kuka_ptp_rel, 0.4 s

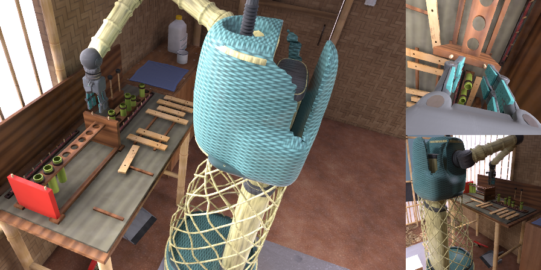R joints 113 21 50 111 102 55 -10, 656 -5 235, 1 0 -100, 100 -5 1, 47. Torso joints 827. Base. Camera -58 1007 1084, 16 -75 -64, -95 -28 10

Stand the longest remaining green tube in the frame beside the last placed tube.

PTP_REL {A1 2.65, A2 10.81, A3 -4.74, A4 4.04, A5 -2.47, A6 0.06, A7 -6.94}
